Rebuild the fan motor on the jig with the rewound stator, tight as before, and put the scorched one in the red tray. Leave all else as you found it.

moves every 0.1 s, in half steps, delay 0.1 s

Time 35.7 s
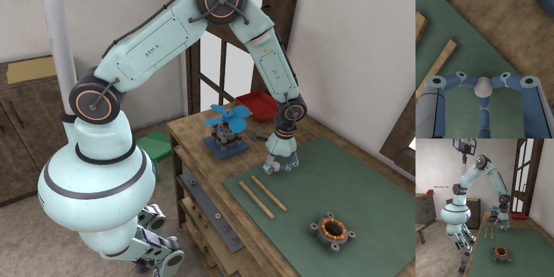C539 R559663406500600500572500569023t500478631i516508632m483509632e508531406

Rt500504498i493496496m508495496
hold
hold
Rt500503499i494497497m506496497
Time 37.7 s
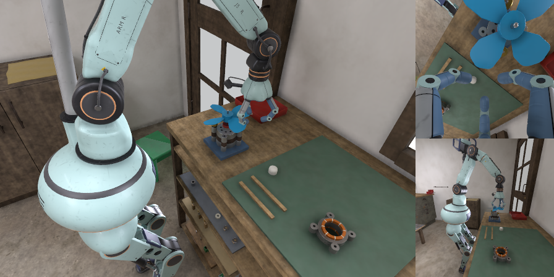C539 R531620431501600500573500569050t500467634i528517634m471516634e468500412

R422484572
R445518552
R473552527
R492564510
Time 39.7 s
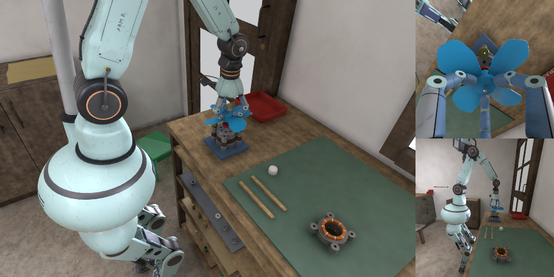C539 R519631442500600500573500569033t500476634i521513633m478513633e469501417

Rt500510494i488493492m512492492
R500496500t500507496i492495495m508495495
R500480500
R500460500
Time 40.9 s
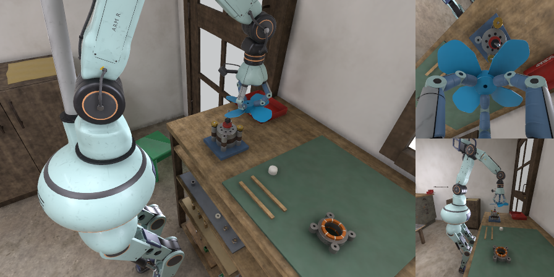C539 R543617429499600500552500586032t500477633i521513633m479513632e472502412

R604528439500464498500
R604528437498464498500
R604530439498466498500
R604530441500466498500
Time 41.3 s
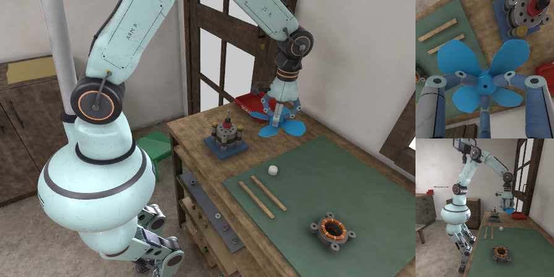C539 R565623416499600500528500596032t500477633i521513633m479513632e490513409

R604530439500466498500
R600534441500468498500
R589550449498474498500
R571568460498480498500
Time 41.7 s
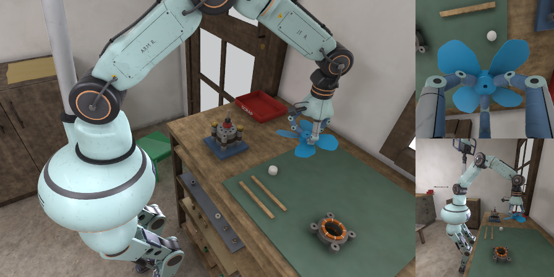C539 R584630406499600500508500600032t500477633i521513633m479513632e506529404

R543584477500486498500
R518594491500492498500
R504596500500496498500
R500590502
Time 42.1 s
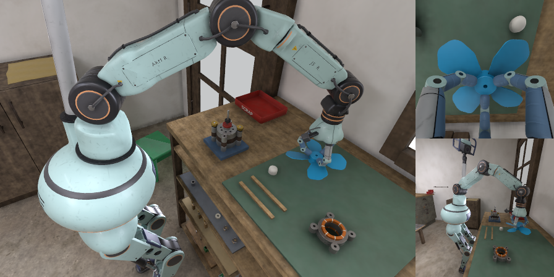C539 R589652403499600500501500600032t500477633i521513633m479513632e515543402

R500572500
R500550500
R500524500
Rt500507496i492495496m507495497
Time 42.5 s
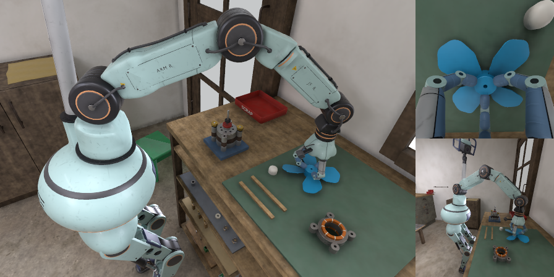C539 R590661402500600500501500600032t500477633i521513633m479513632e518549402

Rt500508495m508495496
R500502500t500507495m507495496
Rt500505497i494496497m506496497
Rt500502499i498498499m502499499
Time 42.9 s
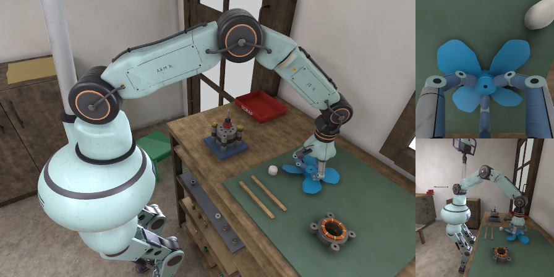C539 R589661402500600500501500600033t500477633i521513633m478513633e518549402

R500500500t500499500i501500500m499501500
R500498500t500497500i503502500m497502500
R500494500t500495500i504503500m496502500
R498472500500498500500t500494500i505502500m496502500
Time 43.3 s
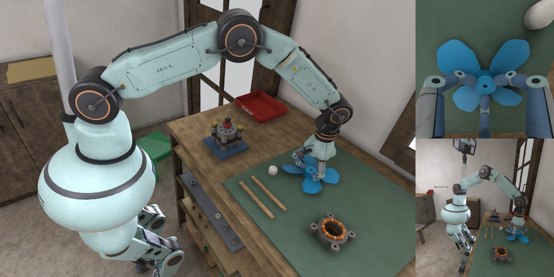C539 R589660403500600500501500600040t500473633i524515633m475515633e518548402

R492448504500496500500t500496500i503501500m498501500
R465434521500488500500
R431436542500478500500
R410440555500470500500
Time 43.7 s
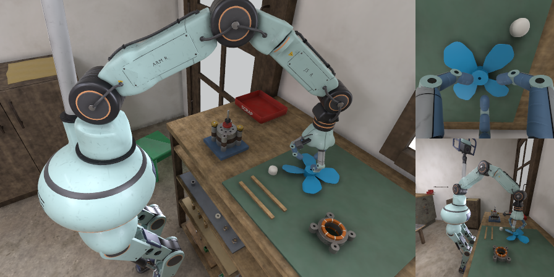C539 R579646408501600500489500599045t500470633i526516633m474515633e510535405

R402446559500468500500
R402452559500468502500
R402454557500466502500
R400452559500466502500
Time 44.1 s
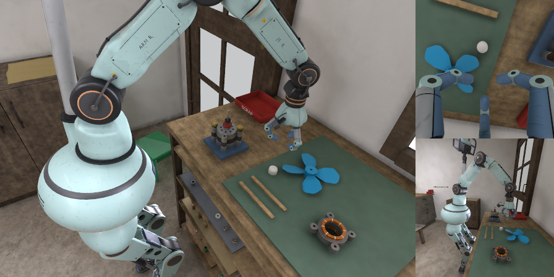C539 R558635420501600500465500594045t500470633i526516633m474515633e495517410

R398450559500466502500
R400452559500466502500
R402452559500466502500
R402452559500468502500
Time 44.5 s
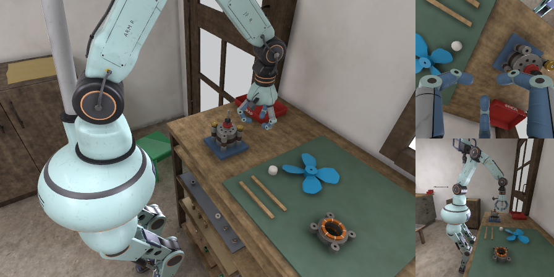C539 R536625432501600500443501582045t500470633i526516633m474515633e476504413

R404458557500468502500
R417486550500472502500
R435518540500478502500
R465550523500488502500
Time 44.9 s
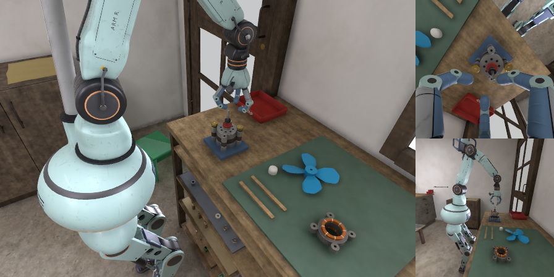C539 R519624442501600500428501570045t500470633i526516633m474515633e464499414

R488566508
R500566502
R502554500
R500530500
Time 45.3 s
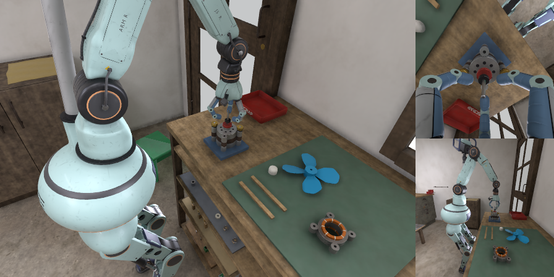C539 R519636442500600500428500570045t500470633i526516633m474515633e472504419

hold
hold
hold
hold
Rt500510500i489494500m511494500
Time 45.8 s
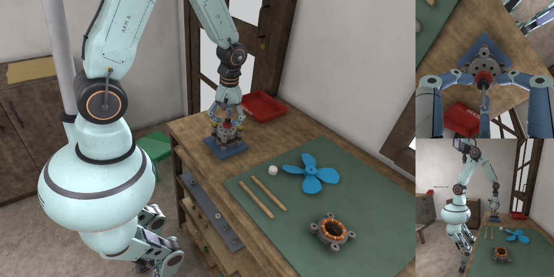C539 R519637442500600500428500570045t500470633i526516633m474515633e473504419

hold
Rt500513499i489493499m511494499
Rt500510499i489493499m511494499
Rt500508500i495497500m505497500
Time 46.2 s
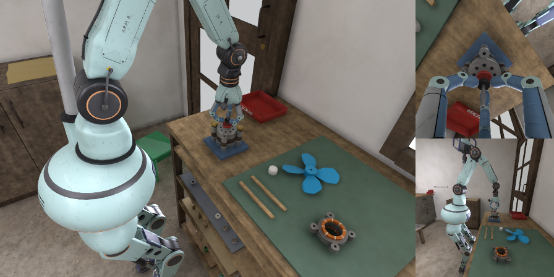C539 R519637442500600500428500570016t500484633i514508633m486508634e473504419

Rt500497500i499500499m501499499
Rt500498498i497498496m503498496
Rt500501496i494496494m507496494
Rt500504496i493495495m507496495
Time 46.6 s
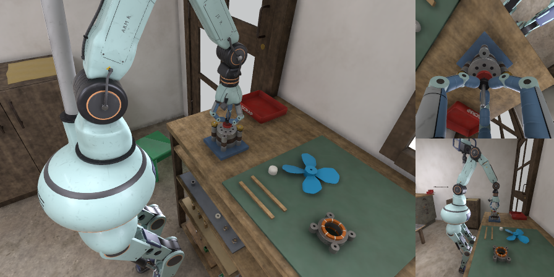C539 R519637442500600500428500570016t500482631i513508631m487508632e473504419

Ri495496497
R500490498t500504498i494496497
R500472500
R500452500i494496496
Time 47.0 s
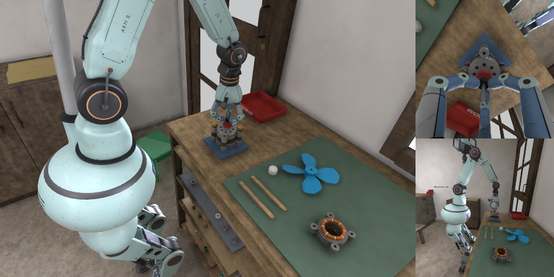C539 R519633442500600500428500570015t500482631i513507632m487507632e471503418

R500438500
R502430498
R508424498
R534450495m505496497
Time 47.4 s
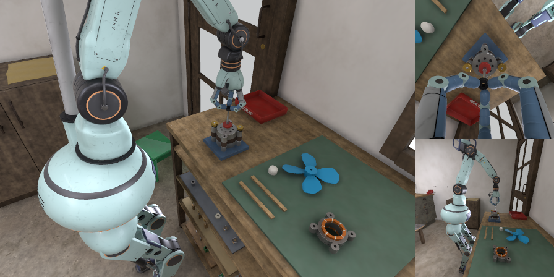C539 R520618442501600500428501570015t500482631i513507632m487507632e462498413

R574500490
R602540485
R612554483
R610556481
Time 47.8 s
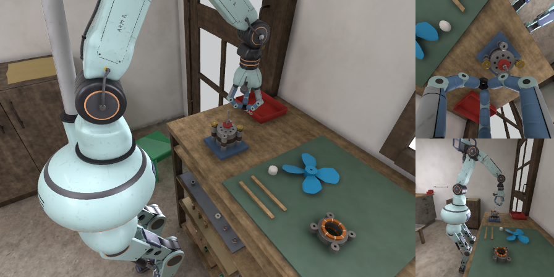C539 R542626439499600500428500570015t500482632i513507632m487507632e476505416

R608556481
R598564485i495495495m505495496
R580578488
R556590492
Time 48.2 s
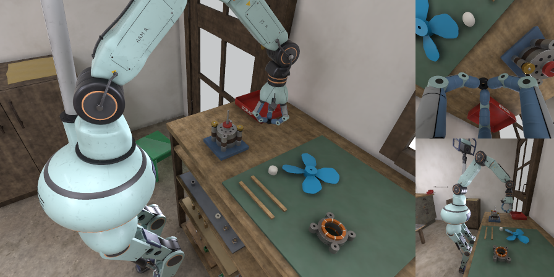C539 R559638436499600500428500570015t500481632i513506632m487506632e495520418

R528594497
R510596500
R502592500
R500582500
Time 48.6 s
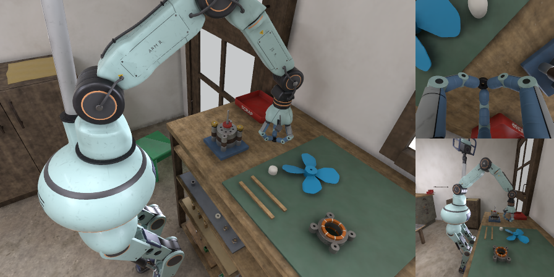C539 R563661436500600500428500570015t500481632i513506631m487506632e505532420

R498562500
R498536500
hold
R498504500
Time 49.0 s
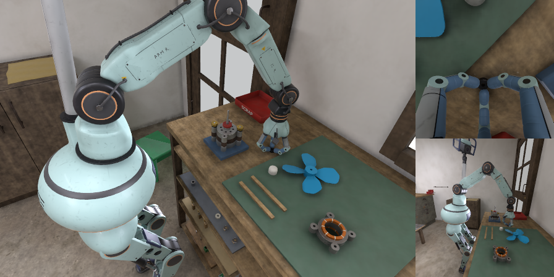C539 R563667436501600500428500570016t500481631i514506631m487506632e508538421

hold
hold
R500502500t500502499i497498498m503498498
Rt500500501i499500500m501500500
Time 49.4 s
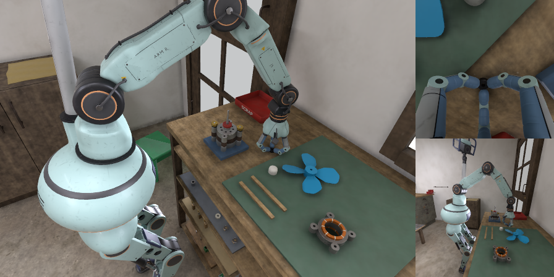C539 R563667436501600500428500570016t500481631i514506631m487506632e508538421

R500500500t500498500i502501500m498501500
R500494500t500495500i504502500m496502500
R500472500t500489501i511507500m488507500
R498442500i511508501m488508501
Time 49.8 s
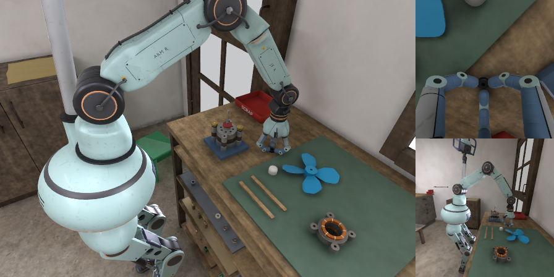C539 R563663436500600500428500570031t500474632i520510631m480510632e507536421

R498408500m491506501
R496386500
R476382503
R450390507m500501500
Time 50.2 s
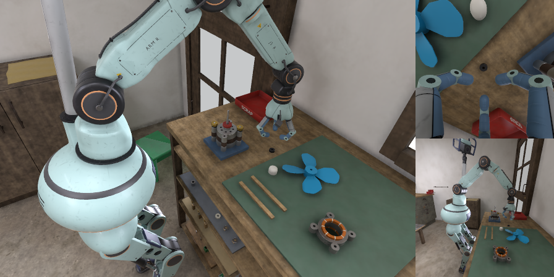C539 R559639436501600500428501570043t500470633i526514632m474514633e497522419

R418412512i500501500
R394432517
R386446517
R386450519
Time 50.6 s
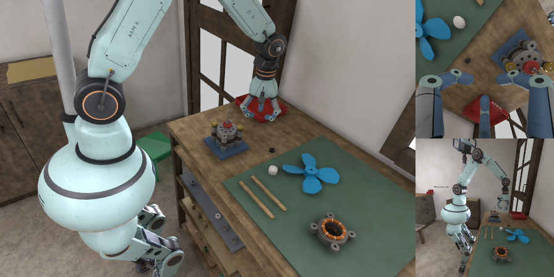C539 R540626439501600500428501570043t500470633i526515632m474515633e478506416

R388462519
R396480515
R432522510
R474560505
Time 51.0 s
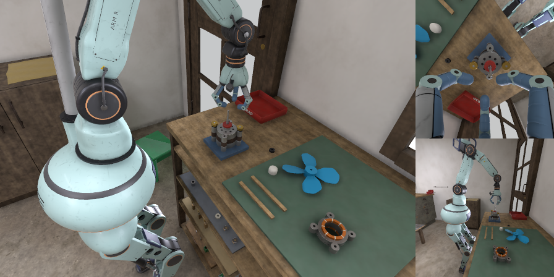C539 R520622441502600500428501570043t500470633i526515632m474515633e463499414

R496578502
R500578502
R498568500
R498556500
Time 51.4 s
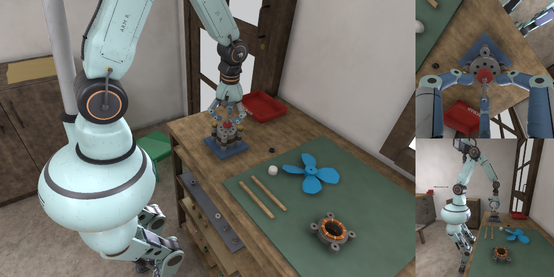C539 R519638442500600500428500570043t500470633i526515632m474515633e474505419

R500532500
hold
hold
hold
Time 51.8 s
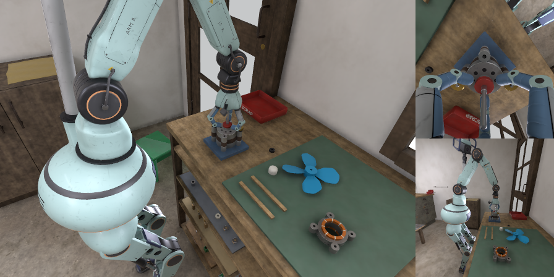C539 R519642442500600500428500570043t500470633i526515632m474515633e476506421

hold
Rt500507500i495497500m505497500
Rt500513500i490494500m511494500
Rt500512500i490494500
Rt500499499i499499499m501499499
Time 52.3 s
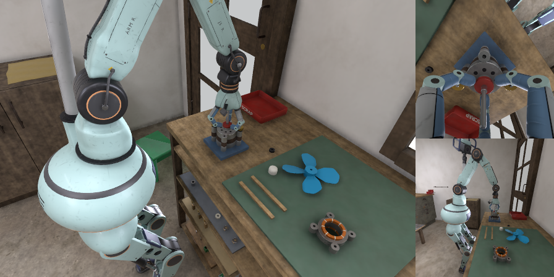C539 R519642442500600500428500570028t500479633i519511633m480512634e476506421

Rt500499497i498499497m502498496
Rt500501497i496498496m505496495
R500498500m505497496
R500480500t500504499i495497498m506497498
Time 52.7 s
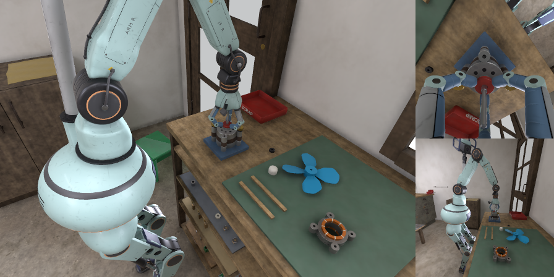C539 R519642442500600500428500570029t500477631i519511631m481511631e476506421

R500460500
R500444500
R500436500t500504498
R500430500
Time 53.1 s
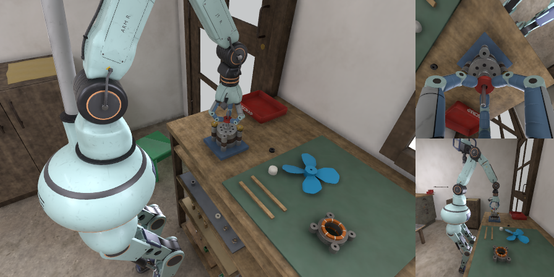C539 R519631442501600500428500570028t500478632i519511632m481511632e469502417

R506432500
R534454501500504502500t500505498i494497497m506496497
R568480502500508502500
R596512505500512500500
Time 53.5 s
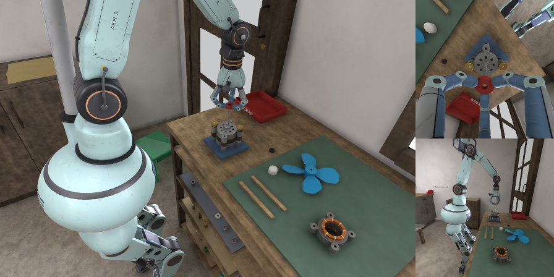C539 R523621442500600500430500571027t500478632i519511632m481511632e467500415

R608534505500514500500m506496496
R610544505500516500500
R614548505500516498500
R616548505500516498500
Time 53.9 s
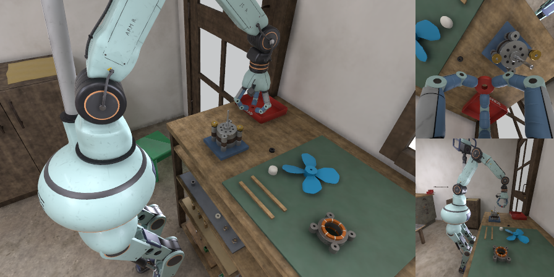C539 R549629444499600500439500579027t500478632i519511632m481511632e486512420

R614548505500514498500
R602556505500512498500
R586568506500510498500
R558582504502508498500
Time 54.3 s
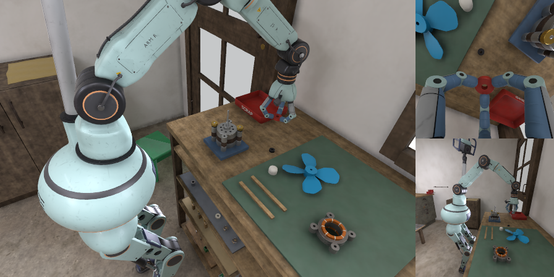C539 R569639445499600499445500584027t500478632i519511632m481511632e503531423

R530592503502506496500
R510594502i494496496m506495497
R502590500
R500572500
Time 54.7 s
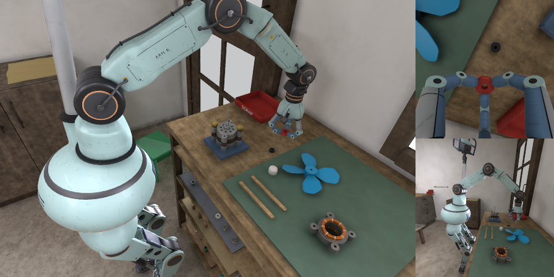C539 R575658445500600500448500586027t500478632i519511631m481510632e511544425

R500550500
R500526500500500500500
hold
hold
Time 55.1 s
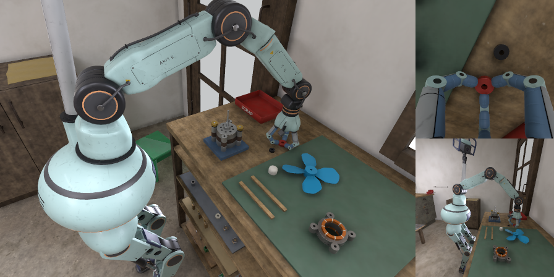C539 R576667445500600500448500586027t500478632i519511631m481510632e513548425

R498500500t500504498i495497498m505497498
Rt500501499i498499499m502499499
R500498500t500499500i501501500m499500500
R500492500t500497500i503502500m497501500
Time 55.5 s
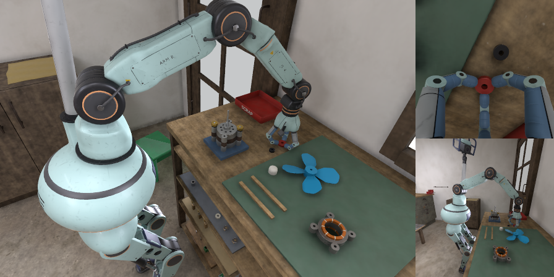C539 R575667445500600500448500586029t500477632i520511632m480511632e513548425

R500472500t500495500i504503500m496502500
R500446500t500488504i514508510m485509509
R500412500t500483512i516509513m480512514
R500388500t500482513i516509512m483511512
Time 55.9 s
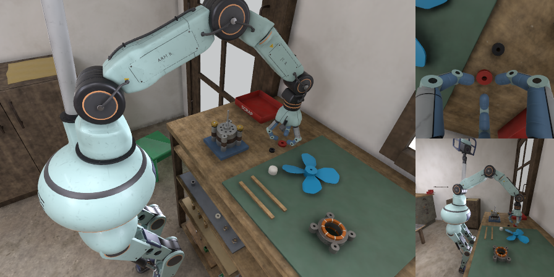C539 R575656445500600500448500586056t500465637i531518640m467518641e509541424

R498376500500502500500i510506506
R488382500
R460398501500506502500
R428416504500508502500t500499500
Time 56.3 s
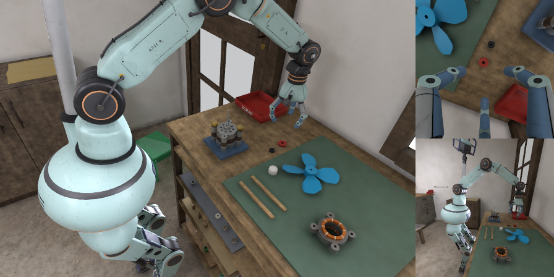C539 R572631445500600500450500587078t500454646i541524646m458524646e499525421

R400444505500512500500t500498500
R384464505500514500500
R378474505498514502500t500499500
R378474505498514502500
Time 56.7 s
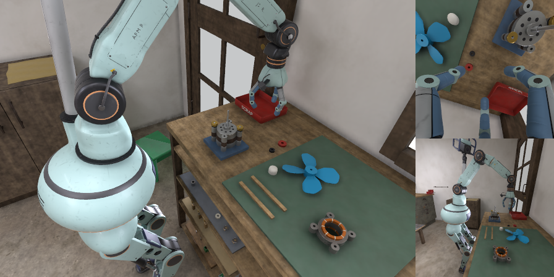C539 R545620446501600500460501592080t500452646i541524646m458524646e481509419

R378474505500516502500
R382480505500516502500
R392500505500512502500
R408522505500510502500
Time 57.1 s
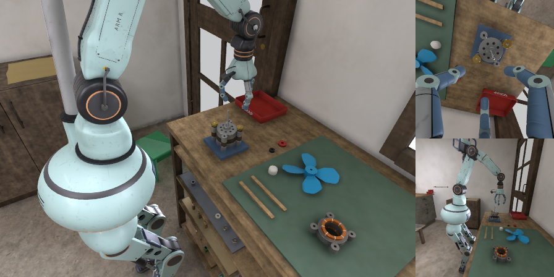C539 R523617446501600500469501595080t500452646i541524646m458524646e463499415

R444548504
R476568501500504502500
R496576500
R500572500
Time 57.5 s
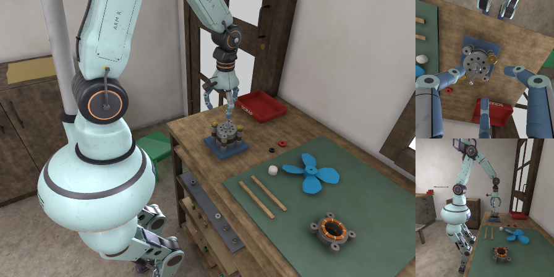C539 R515632447500600500472501596080t500452646i541524646m458524646e467501418

R500564500
R500552500
R500530500
R500510500
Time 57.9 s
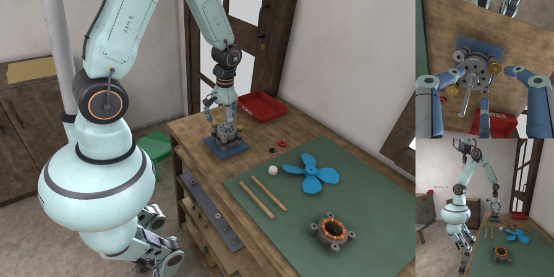C539 R515641447500600500472500596080t500452646i541524646m458524646e474506422

hold
hold
hold
R510500494
R520500485
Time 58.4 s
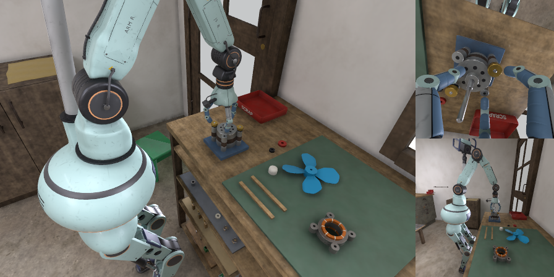C539 R516641446501600500472500596080t500452646i541524646m458524646e475506422

R511500480
R497500476
R497500472i497494500
R501500468i496492500
